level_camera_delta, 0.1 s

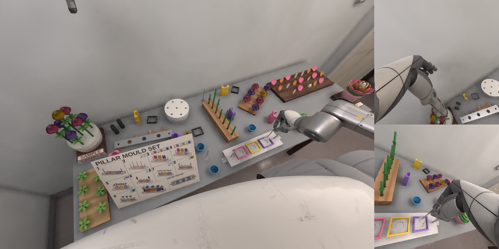R 418 610 372, 0 100 6, 13 -6 99, 0, tips 17 42 134, 17 59 135, 7 47 76, -10 44 68. L -265 140 456, 0 100 0, 32 0 -95, 104, tips 9 10 133, 25 -112 135, 6 -113 135, -11 -113 131. Base. Head -19 57. Camera 782, 0 84 54, 100 0 0

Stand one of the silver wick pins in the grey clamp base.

R519518502500506499500t501503500i500498499m500500500r500500500 L500500500500500500500 B500500500 E500499
